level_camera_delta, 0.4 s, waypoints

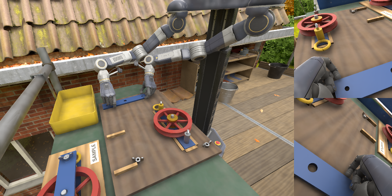R -222 451 671, 0 100 0, 40 0 -92, 32, tips 16 14 109, 16 79 109, 6 43 74, -10 40 66, -22 39 59. L -49 448 747, -43 88 -19, -41 0 91, 32, tips 15 -14 109, 16 -79 109, 6 -43 74, -10 -40 66, -21 -40 59. Base. Camera 1266, -3 52 85, 100 5 0

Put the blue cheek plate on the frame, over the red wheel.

R501508499500500500482t501511497i501490497m500500500r500500498l500500499 L498508498500500500481t501489496i501509496m500500499r500500499l500500499 B500500500
